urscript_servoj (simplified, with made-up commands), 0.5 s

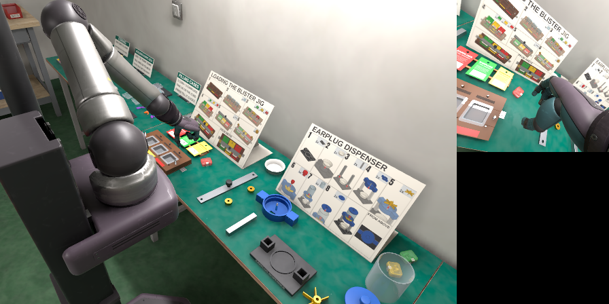R joints -83 60 -40 112 -15 0 88, 421 301 966, 0 5 -100, 99 -12 0, 36, tips 15 12 124, 15 82 125, 6 44 74, -10 40 65, -22 39 59. Torso joints 863. Base. Camera -107 -524 1683, 53 58 -62, 77 -64 5
servoj([-1.4558, 1.0504, -0.7035, 1.9503, -0.2605, -0.0041, 1.5387])
rq_move(159)
set_thumb([0.015, 0.012, 0.124])
set_index([0.015, 0.082, 0.125])
set_middle([0.006, 0.044, 0.074])
set_ring([-0.010, 0.040, 0.065])
set_little([-0.022, 0.039, 0.059])
set_torso([0.863])
set_base([0.000, 0.000, 0.0000])

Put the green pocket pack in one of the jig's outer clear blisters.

servoj([-1.1515, 0.9532, -0.8061, 2.1722, -0.4607, -0.3075, 1.5391])
rq_move(158)
set_thumb([0.015, 0.011, 0.125])
set_index([0.015, 0.081, 0.125])
set_ring([-0.010, 0.041, 0.066])
set_little([-0.022, 0.039, 0.060])
set_base([0.000, 0.000, -0.0001])
